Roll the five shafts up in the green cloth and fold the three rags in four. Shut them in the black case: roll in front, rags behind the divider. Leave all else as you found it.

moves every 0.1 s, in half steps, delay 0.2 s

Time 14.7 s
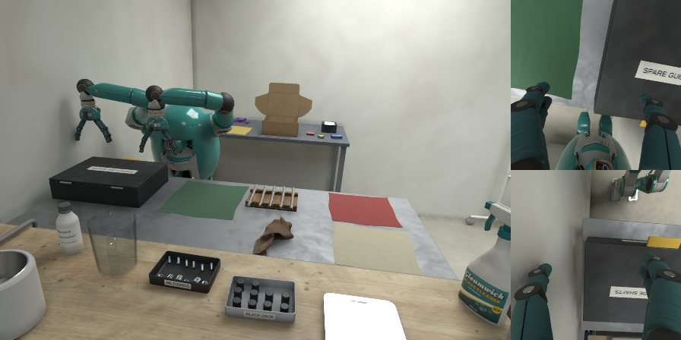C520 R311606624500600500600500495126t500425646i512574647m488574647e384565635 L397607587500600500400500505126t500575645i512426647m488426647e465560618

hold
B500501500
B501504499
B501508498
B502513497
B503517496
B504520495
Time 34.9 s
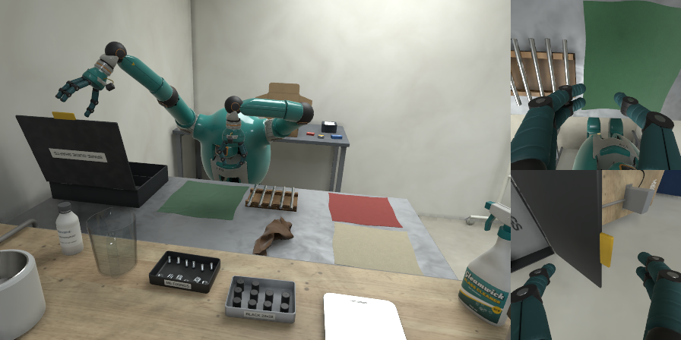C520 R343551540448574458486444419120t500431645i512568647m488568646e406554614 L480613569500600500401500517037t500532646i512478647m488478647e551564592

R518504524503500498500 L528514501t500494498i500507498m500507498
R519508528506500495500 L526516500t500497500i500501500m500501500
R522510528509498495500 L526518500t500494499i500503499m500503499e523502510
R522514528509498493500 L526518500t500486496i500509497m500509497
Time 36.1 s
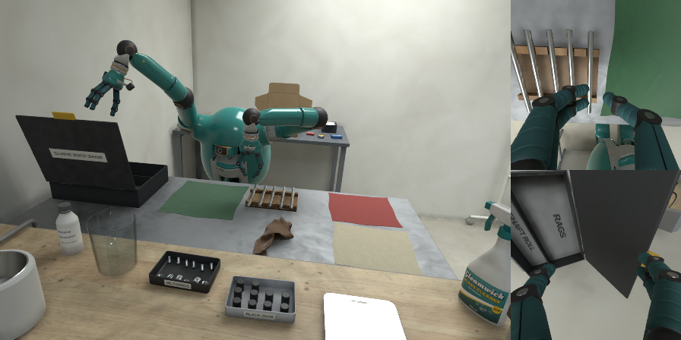C520 R358559558464589473484465408120t500431645i512568647m488568646e422555613 L496624569500600500401500517020t500519645i512482646m488482646e566569597

R515514519511498491500 L516514500
R512512516509498493500 L513510500
R507506509 L507506499
hold
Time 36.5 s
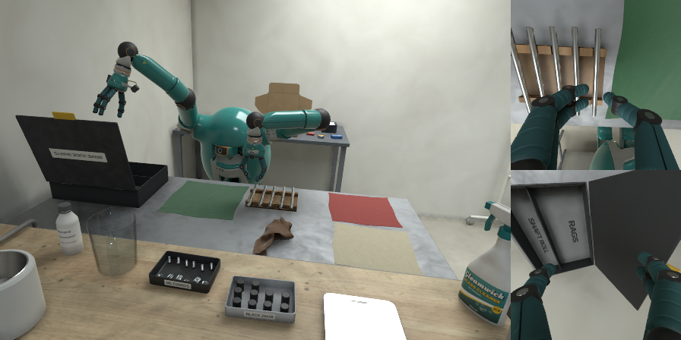C520 R362562563470593479484473405120t500431645i512568647m488568646e423555613 L500627569500600500402500517021t500520645i512482646m488482646e569571598

hold
R500500500
L500502500499500498500
L500516500498500494500
L497532500499500488500
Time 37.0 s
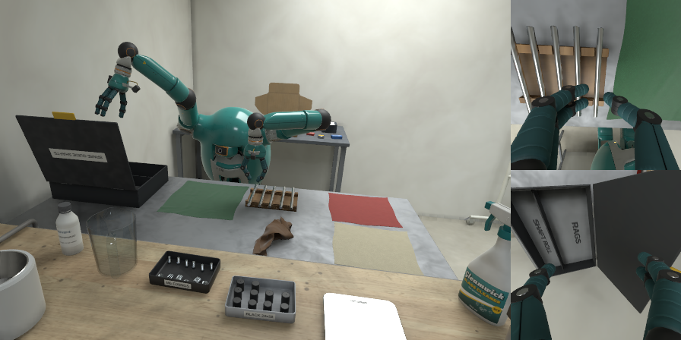C520 R362563563470593480484474405120t500431645i512568647m488568646e423555613 L500628569500600500402500517021t500520645i512482646m488482646e569571598

L497542500498500484500
L497546500498500484500
L497544500499500488500e478506484
L500540500498500494500
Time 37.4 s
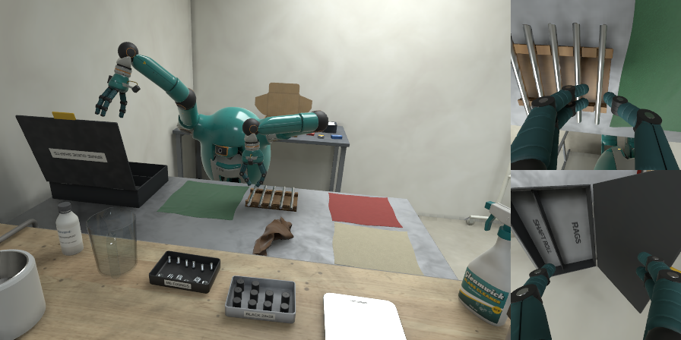C520 R362563563470593480483474405120t500431645i512568647m488568646e423555613 L500636569510599498402511517021t500520645i512482646m488482646e565573594

L500534500498500497500
L500532500
L500526500
L500520500
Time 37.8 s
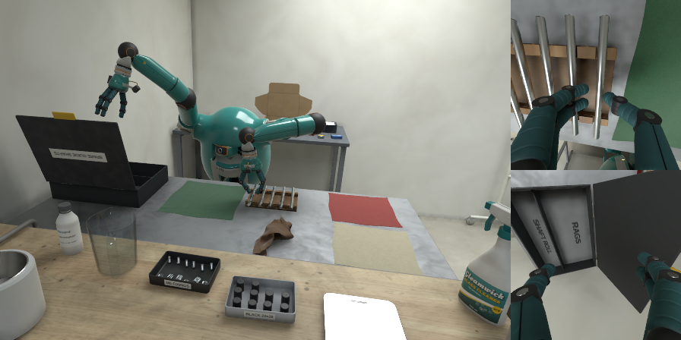C520 R362563563470593480484474405120t500431645i512568647m488568646e423555613 L500644568514599497402514517021t500520645i512482646m488482646e563575592

L500512500
hold
hold
hold
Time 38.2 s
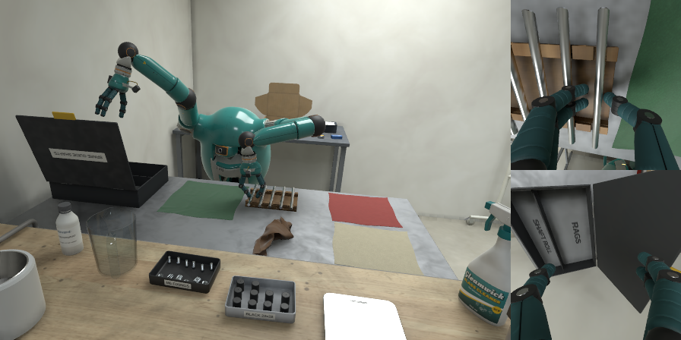C520 R362563563470593480484474405120t500431645i512568647m488568646e423555613 L500646569514599497402514517021t500520645i512482646m488482646e563576592

Lt500495500i500505500m500505500
hold
Lt500495500
Lt500500499i500505500m500505500
Lt500501500i500505500m500505500
Li500505500m500505500
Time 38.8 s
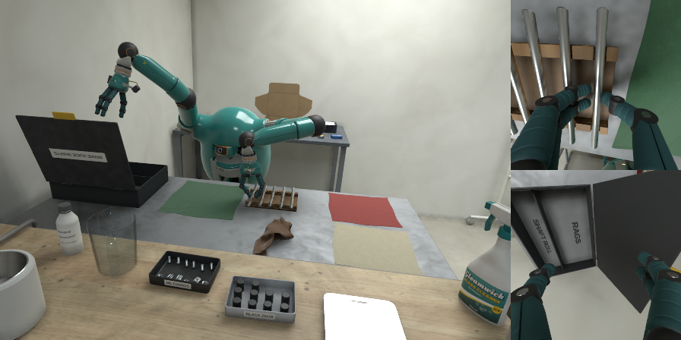C520 R362563563470593480484474405120t500431645i512568647m488568646e423555613 L500646569514599497402514517011t500515645i512486646m488486646e563576592

Li500505500m500505500
Li500505500m500505500
Lt500499500i500501500m500501500
Lt500493498i500504498m500504498
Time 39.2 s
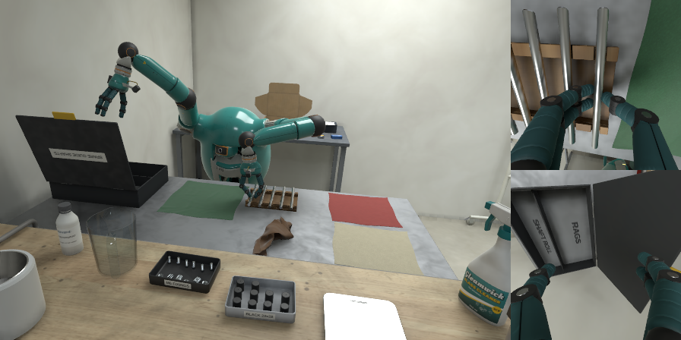C520 R362563563470593480484474405120t500431645i512568647m488568646e423555613 L500646568514599497402514517009t500517646i512491647m488491647e563576592

Lt500487495i500507496m500507496
Lt500484493i500511495m500510495
Lm500510495
Li500511495m500510495
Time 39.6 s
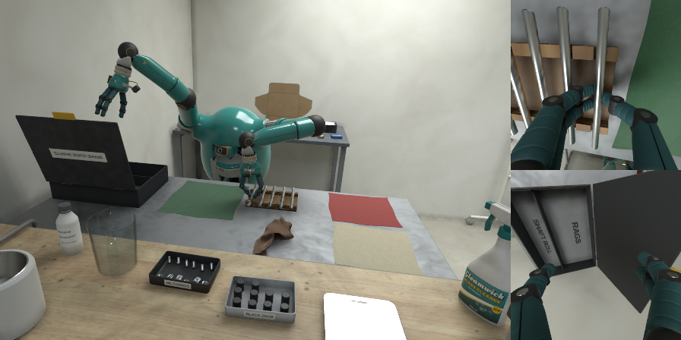C520 R362563563470593480483474405120t500431645i512568647m488568646e423555613 L500647568514599497402514517002t500513644i512493646m488493646e563576592

Lt500493497i500507497m500507497
hold
Lt500506503i500496502m500495502
Lt500501501i500500501m500499501
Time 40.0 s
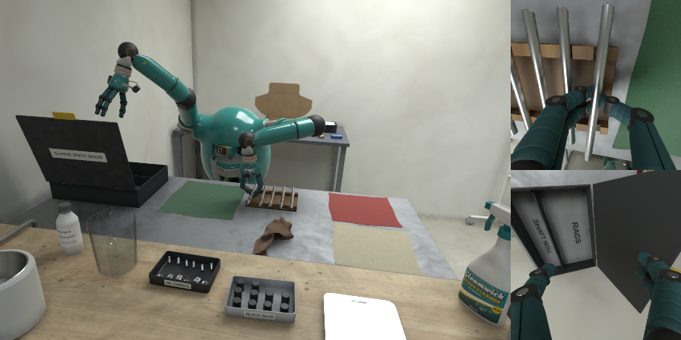C520 R362563563470593480484474405120t500431645i512568647m488568646e423555613 L500647569514599497402514517000t500506642i512498644m488498644e563576592

Lt500505502i500497501m500496502
Lt500497499i500503499m500502500
Lt500491496i500507497m500507497
Lt500495498i500504498m500504498
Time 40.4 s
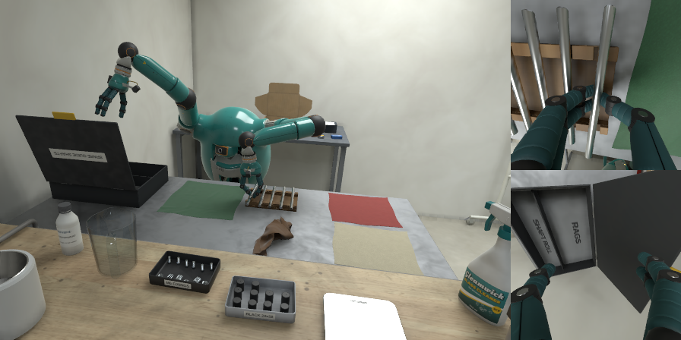C520 R362563563470593480484474405120t500431645i512568647m488568646e423555613 L500647568514599497402514517000t500511644i512496646m488495646e563576592

Lt500501500i500499500m500499500
Lt500504501i500497501m500496501
Lt500505501i500495501m500495501
Lt500505500i500495500m500495500
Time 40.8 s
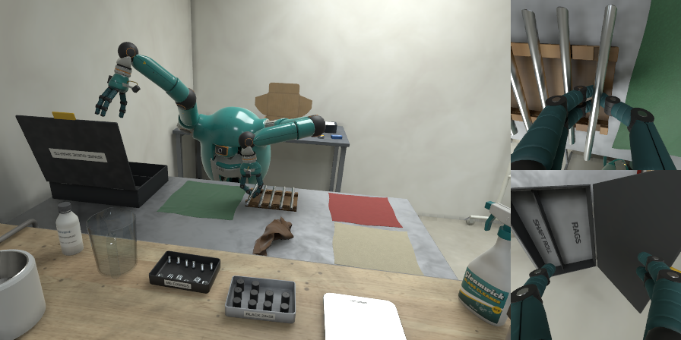C520 R362563563470593480484474405120t500431645i512568647m488568646e423555613 L500647568514599497402514517000t500510644i512496645m488496645e563576592

Lt500508500i500488500m500489500
Lt500509501i500487500m500488500
Lt500509501i500488500m500489501
Lt500503501i500495501m500496501
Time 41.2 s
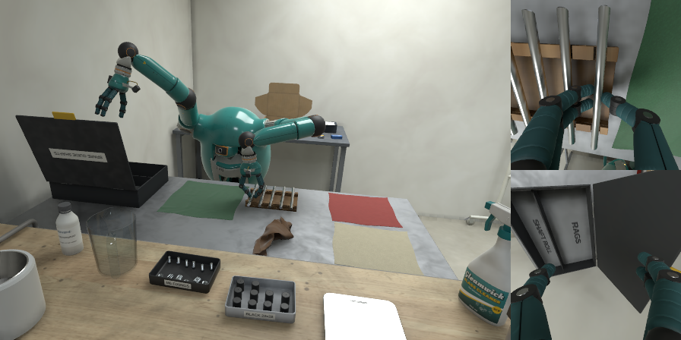C520 R362563563470593480484474405120t500431645i512568647m488568646e423555613 L500646568514599497402514517016t500519644i512486646m488486646e563576592

Lt500498501i500500501
hold
Lt500497500
hold
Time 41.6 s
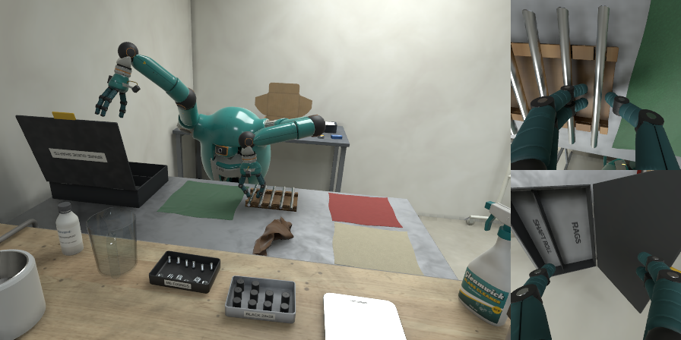C520 R362563563470593480484474405120t500431645i512568647m488568646e423555613 L500646568514599497402514517022t500520646i512481647m488481646e563576592

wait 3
L500500500501500502500
L500498500502500506500
L502496499502500509500
L502496499502500509500
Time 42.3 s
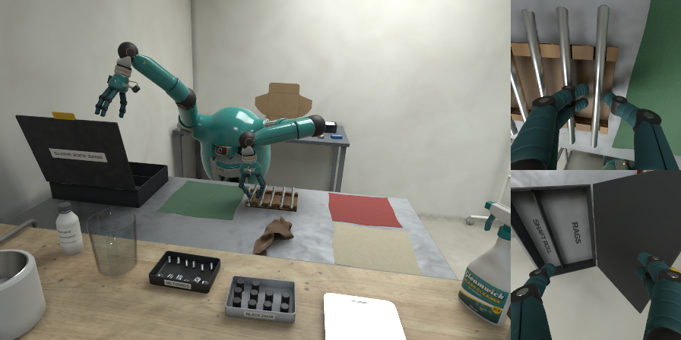C520 R362563563470593480484474405120t500431645i512568647m488568646e423555613 L500646569512599498402512517021t500519645i512482647m488482646e564576592

L500496500501500507500
L500498500
hold
hold
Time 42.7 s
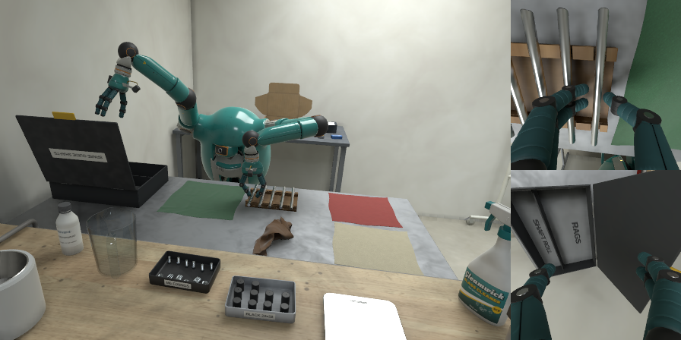C520 R362563563470593480484474405120t500431645i512568647m488568646e423555613 L500645568507600499402507517021t500519645i512482647m488482646e566576594

Lt500495500i500506500m500505500
hold
Lt500495500i500506500m500505500
Lt500499500i500501500m500501500
Lt500497498i500502498m500502499
Lt500496498i500503498m500502499
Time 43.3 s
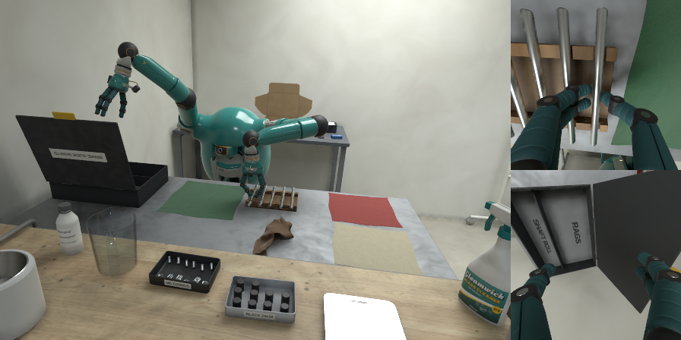C520 R362563563470593480483474405120t500431645i512568647m488568646e423555613 L500646568507600499402507517011t500515646i512487647m488486647e566576594

Lt500494498i500505498m500503499
Lm500503499
hold
hold
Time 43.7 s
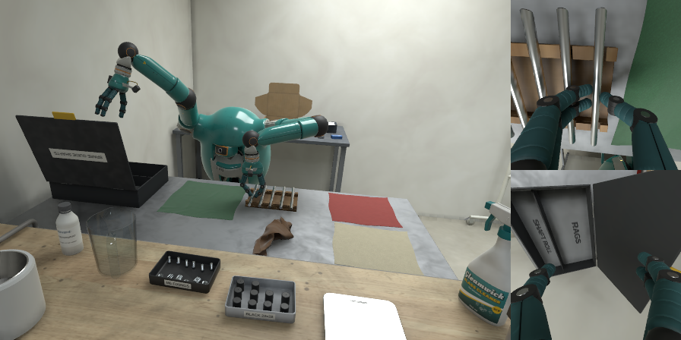C520 R362563563470593480484474405120t500431645i512568647m488568646e423555613 L500646568507600499402507517009t500513645i512488646m488488646e566576594

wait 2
L500494500
L498488501
L498484501
L498482501
L497480500
L497480500
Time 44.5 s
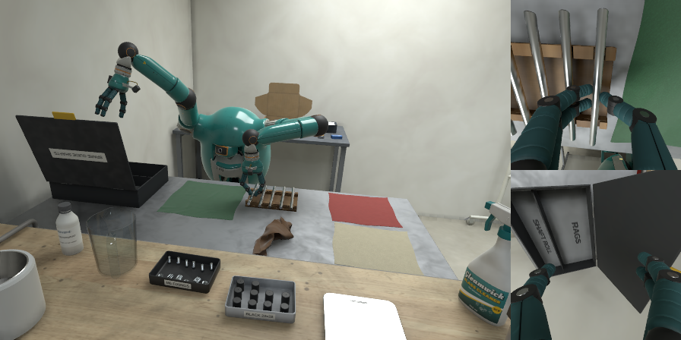C520 R362563563470593480484474405120t500431645i512568647m488568646e423555613 L500643569507600499402507517009t500513645i512488646m488488646e566575594

L497482500
L500486500
L500492500
hold
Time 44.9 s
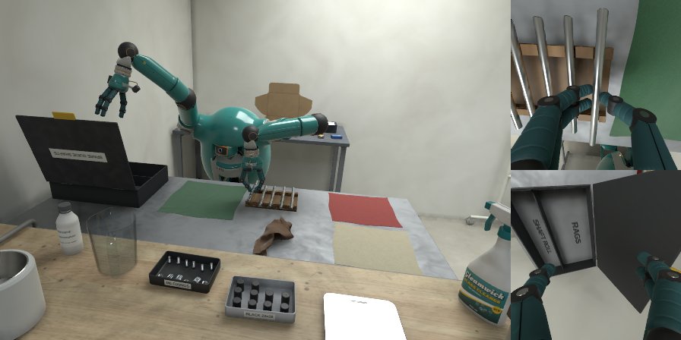C520 R362563563470593480484474405120t500431645i512568647m488568646e423555613 L499640569507600499402507517009t500513645i512488646m488488646e566574594

hold
hold
L490496497500492500500
L481494495500484503500
L475492494500478503500
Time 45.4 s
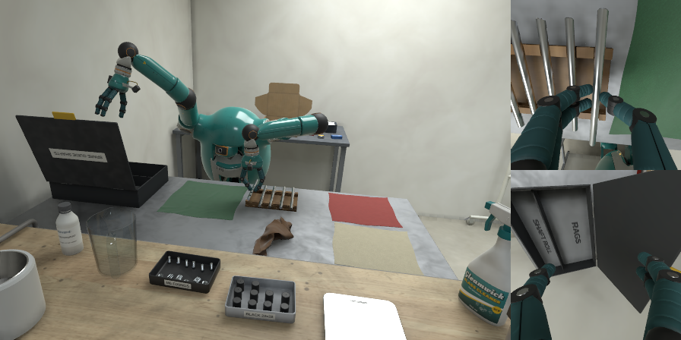C520 R362563563470593480484474405120t500431645i512568647m488568646e423555613 L499639568507600499402507517009t500513645i512488646m488488646e565574594

L474490493500476503500e479488493
L471488492499474506500
L470488491499472506500
L469488489498472504500
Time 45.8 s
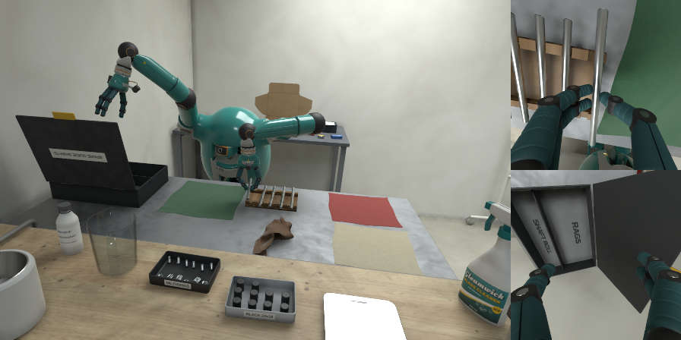C520 R362563563470593480484474405120t500431645i512568647m488568646e423555613 L494637567505600500400505500009t500513645i512488646m488488646e561572592

L467488490498472504500
L467488490501470504500
L467490490501470504500
L467494490500472503500
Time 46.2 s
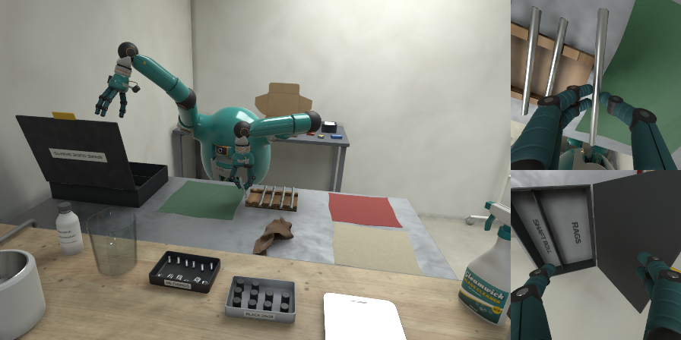C520 R362563563470593480484474405120t500431645i512568647m488568646e423555613 L487635565502600500402502479009t500513645i512488646m488488646e556572590

L467496490498472501500
L469498489498474501500
L470498491498474501500
L470502491500474500500
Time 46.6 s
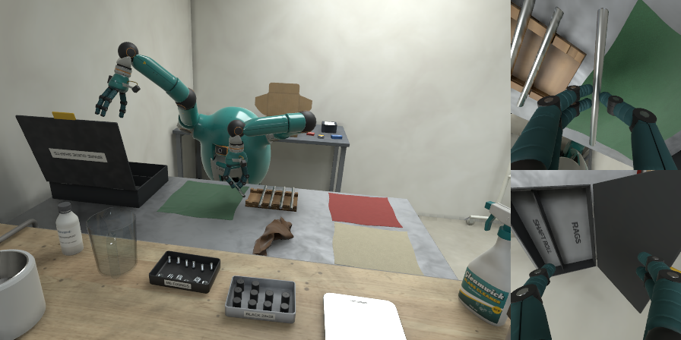C520 R362563563470593480484474405120t500431645i512568647m488568646e423555613 L480634563500600500409500458009t500513645i512488646m488488646e549571588

L467504490500472500500e464494493
L466506489500472500500e465494494
L466506489500470500500
L466508489500470500500
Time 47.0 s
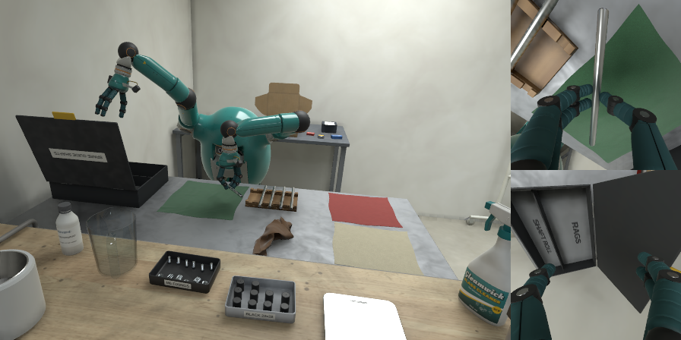C520 R362563563470593480484474405120t500431645i512568647m488568646e423555613 L473635561500600500419500441009t500513645i512488646m488488646e542570586

L465508487498470501500
L465510487498470501500
L467510487500470500500
L467512487500470500500
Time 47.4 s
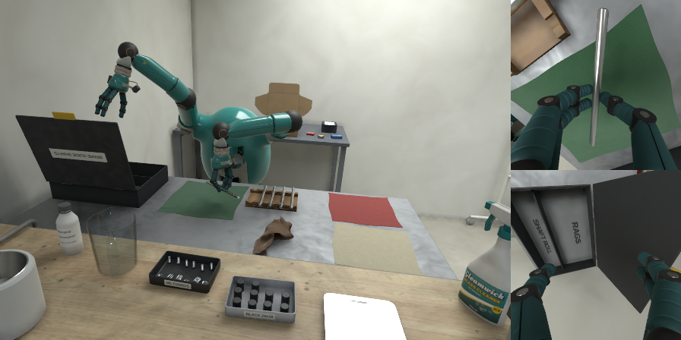C520 R362563563470593480484474405120t500431645i512568647m488568646e423555613 L465637558500600500434500425009t500513645i512488646m488488646e534571585

L469512489498470501500
L469510489498470501500
L469510489500472500500
L471510489500474500500
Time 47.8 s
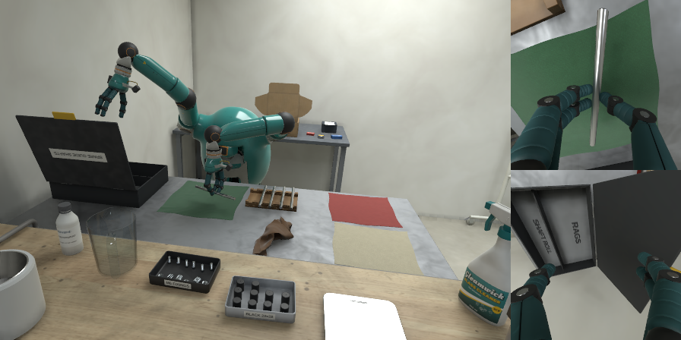C520 R362563563470593480484474405120t500431645i512568647m488568646e423555613 L458639556500600500453500412009t500513645i512488646m488488646e526573584

L473510491500474500500
L475508491498476501500
L477508493498480501500
L479506493500482500500
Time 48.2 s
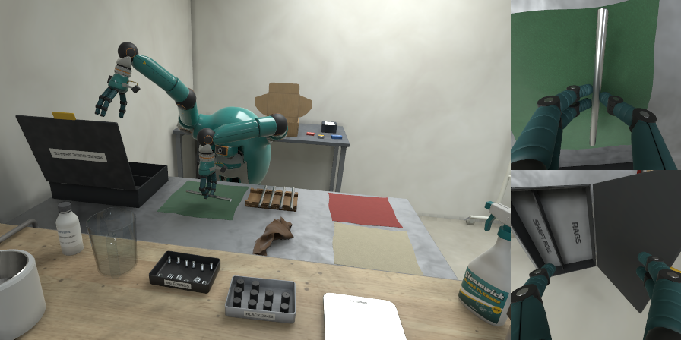C520 R362563563470593480484474405120t500431645i512568647m488568646e423555613 L452642553500600500472500404009t500513645i512488646m488488646e519575584

L482504494500484500500
L490502497
L497500500
L500500500500500500500
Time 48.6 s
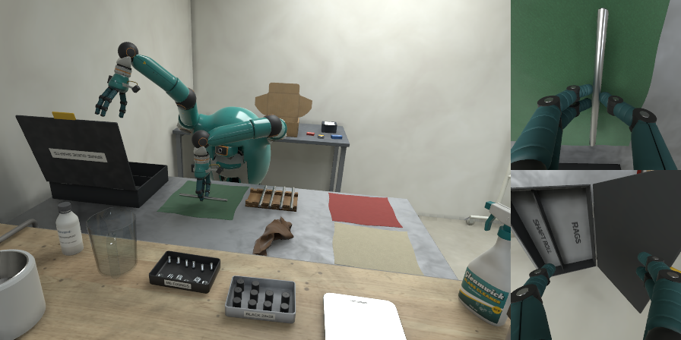C520 R362563563470593480483474405120t500431645i512568647m488568646e423555613 L448643552500600500484500401009t500513645i512488646m488488646e515576584

hold
Li500503499m500504498
L500506500
L500514500
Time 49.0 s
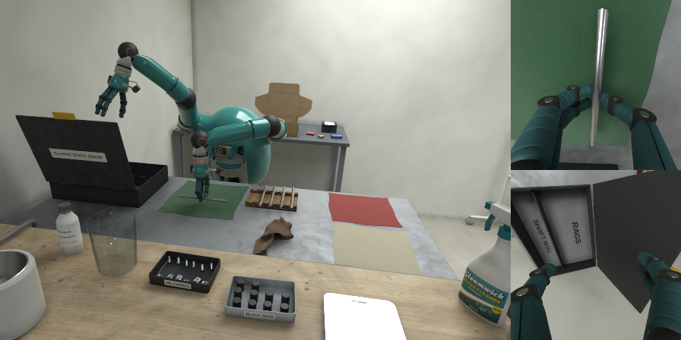C520 R362563563470593480484474405120t500431645i512568647m488568646e423555613 L448643552500600500484500401009t500513645i512488646m488488646e515576584

L500520500
L500520500
L500516500
L500510500
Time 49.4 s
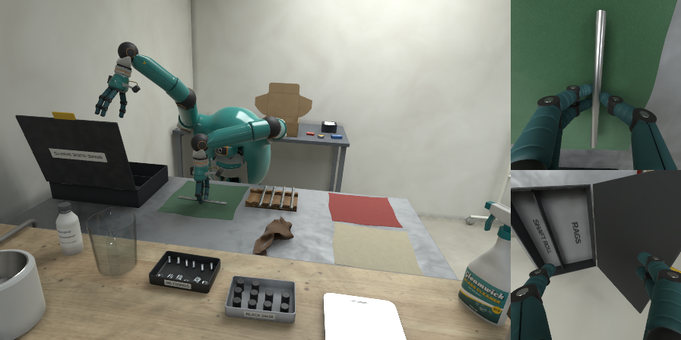C520 R362563563470593480484474405120t500431645i512568647m488568646e423555613 L448647552500600500484500401009t500513645i512488646m488488645e515578583

L500506500
L500506500
hold
Lm500503499
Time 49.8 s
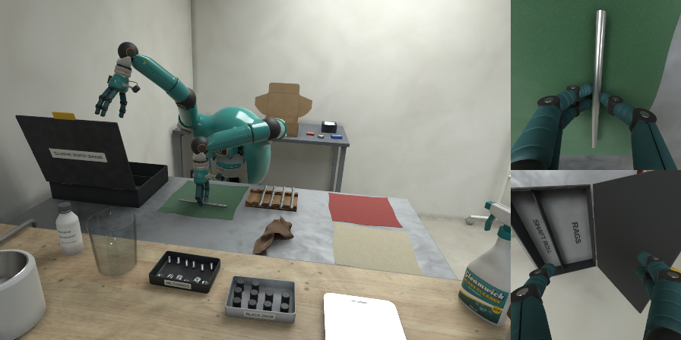C520 R362563563470593480484474405120t500431645i512568647m488568646e423555613 L448649552500600500484500401009t500513645i512488646m488488645e515579583

hold
hold
Lt500498499i500502499m500501499
Lt500501500i500501500m500501500
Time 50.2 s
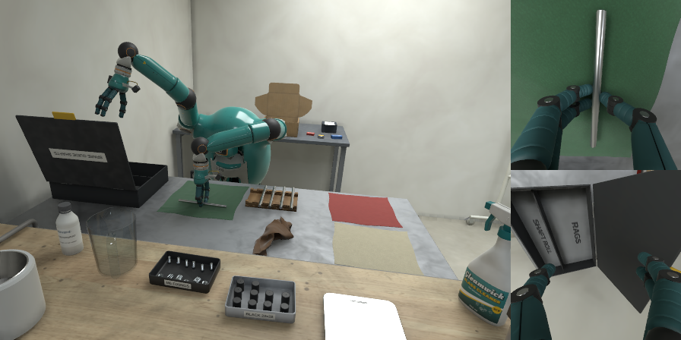C520 R362563563470593480484474405120t500431645i512568647m488568646e423555613 L448649552500600500484500401009t500513645i512488646m488488646e515579583

Lt500502500i500498500m500499500
Lt500503500i500497500m500497500
Lt500504500i500495500m500496500
Li500496500
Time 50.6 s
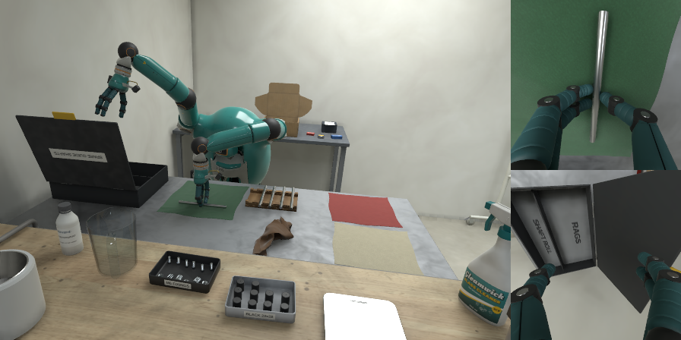C520 R362563563470593480484474405120t500431645i512568647m488568646e423555613 L447649552500600500484500401012t500515645i512487646m488487646e515579583

Lt500502500i500497500m500497501
hold
hold
hold
Lm500499500
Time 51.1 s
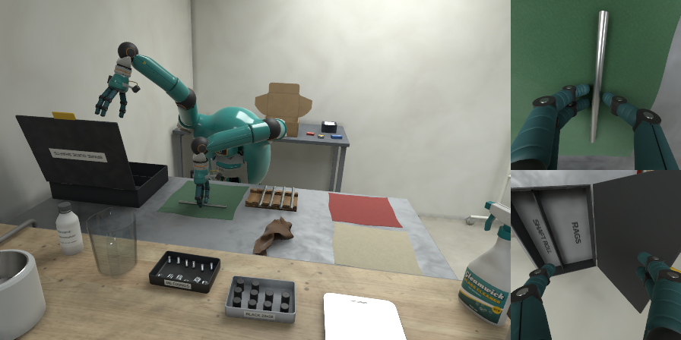C520 R362563563470593480484474405120t500431645i512568647m488568646e423555613 L448649552500600500484500401019t500519645i512483646m488483646e515579583

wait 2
L500490500t500501500i500499500m500499500
L501480502
L500472500
L500474500
L506476501500504500500
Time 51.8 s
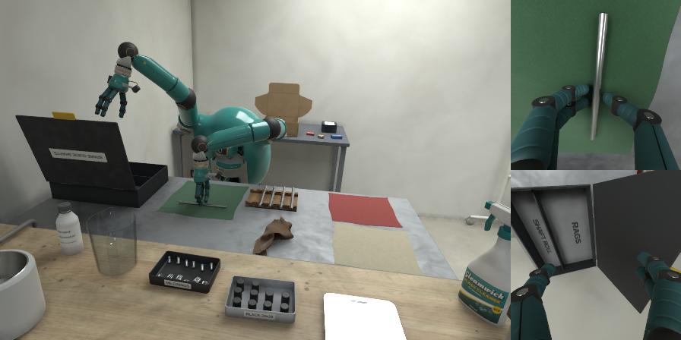C520 R362563563470593480484474405120t500431645i512568647m488568646e423555613 L448646552500600500484500401021t500519645i512482646m488482646e515577584

L512480503500508500500e511480504
L519480505500512500500e517482502
L525482506500518500500e526488500
L532482508500524500500
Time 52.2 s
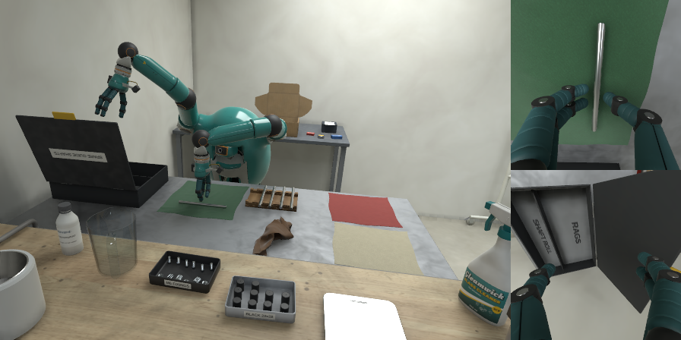C520 R362563563470593480484474405120t500431645i512568647m488568646e423555613 L449642552500600500480500402021t500519645i512482646m488481646e518574584

L540482509502528499500
L543482510502532499500
L547484511500534500500
L550486512500536500500
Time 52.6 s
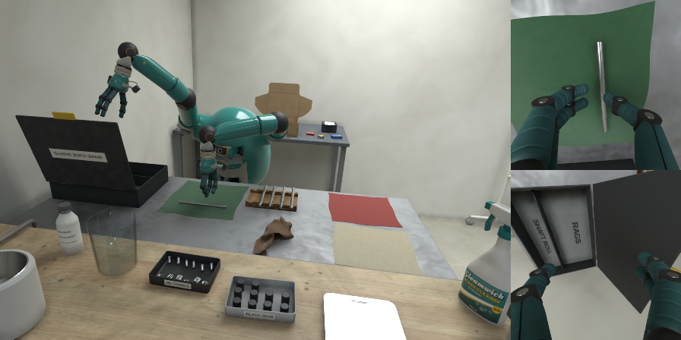C520 R362563563470593480483474405120t500431645i512568647m488568646e423555613 L457638554500600500463500407021t500519645i512482646m488481646e526572585

L554486514500538500500
L554488514502538499500
L553490512502538499500
L551492511502536499500
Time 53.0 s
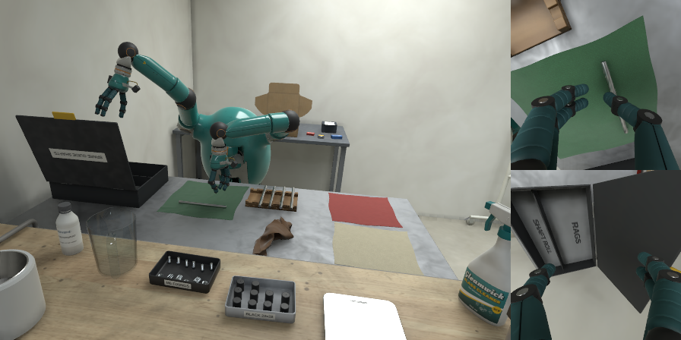C520 R362563563470593480484474405120t500431645i512568647m488568646e423555613 L468634557500600499439499421021t500519645i512482646m488481646e539570586

L550494512500534500500
L547496511500532500500
L544498511502532499500
L544500511502530499500e540498515
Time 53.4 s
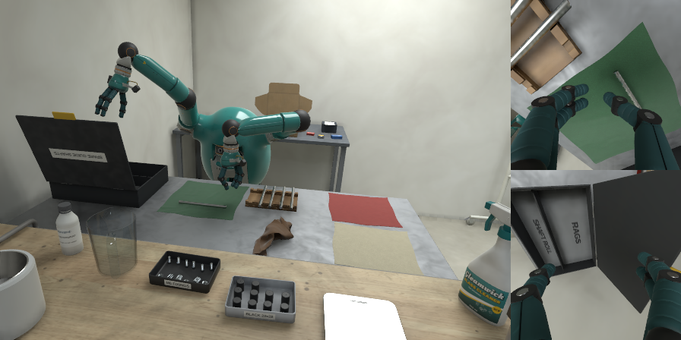C520 R362563563470593480484474405120t500431645i512568647m488568646e423555613 L479633559500600500420499440021t500519645i512482646m488481646e550571588

L544502511500532497500e538498516
L547504511500534497500e538500516
L550506512500536497500
L550506512500536497500
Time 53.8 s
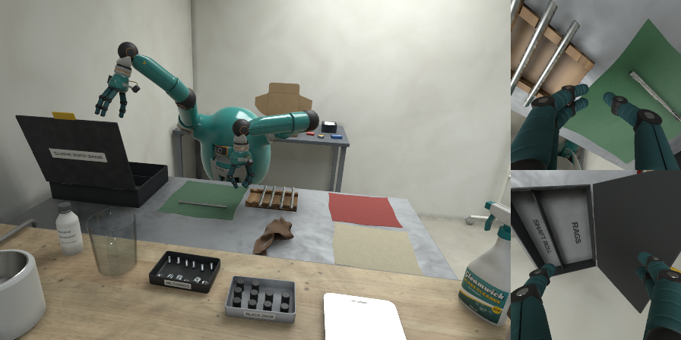C520 R362563563470593480484474405120t500431645i512568647m488568646e423555613 L488633561501600500408501461021t500519645i512482646m488481646e558571592

L550510512502538496500
L547508511501536494500
L544508511501534494500
L541510511501532494500
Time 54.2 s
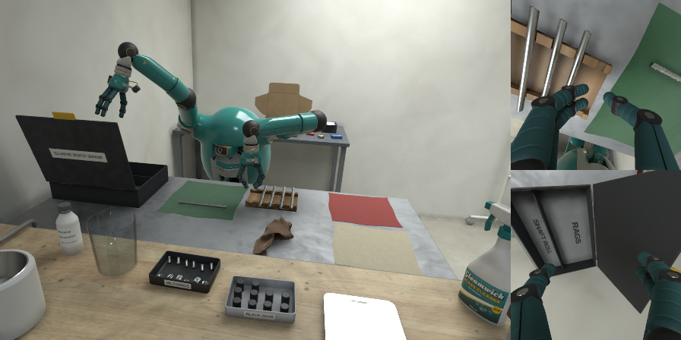C520 R362563563470593480484474405120t500431645i512568647m488568646e423555613 L499634564503600500401503488021t500519645i512482646m488481646e567572596

L537512509502528496500
L531512507500522497500
L521512504500518497500
L512514503
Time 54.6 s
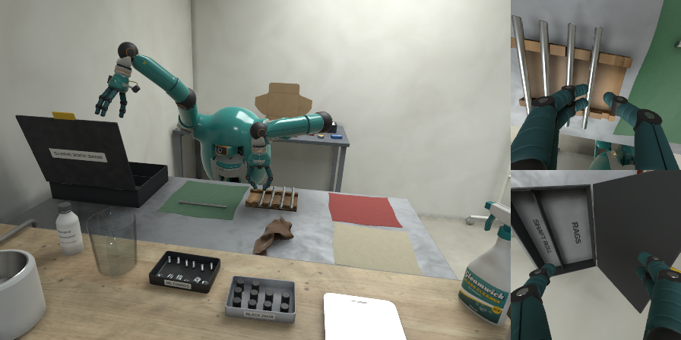C520 R362563563470593480484474405120t500431645i512568647m488568646e423555613 L508637566506600499401506510021t500519645i512482646m488481646e573574599

L507518502502504499500
L503522500500502500500
L500526500
L500526500
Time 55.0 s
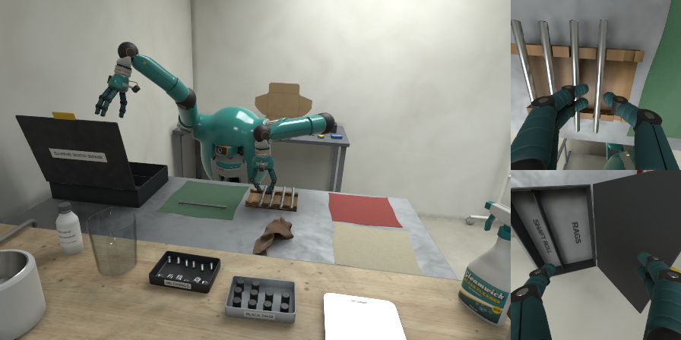C520 R362563563470593480484474405120t500431645i512568647m488568646e423555613 L511640567507600499402507517021t500519645i512482646m488481646e574575599

L500522500
L500514500
hold
hold
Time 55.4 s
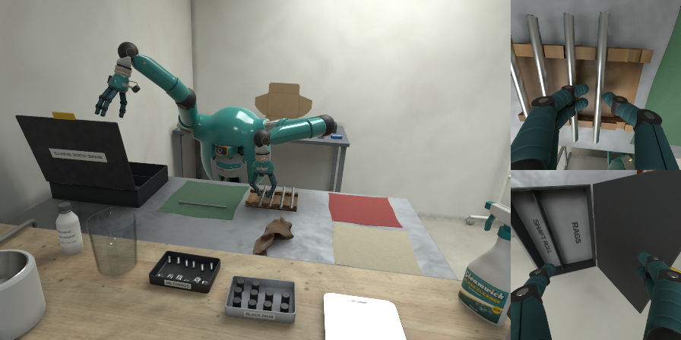C520 R362563563470593480484474405120t500431645i512568647m488568646e423555613 L511645566507600499402507517021t500519645i512482646m488481646e574577599

hold
Lt500496500i500505500m500505500
hold
Lt500496500m500505500
Lt500500501m500502500
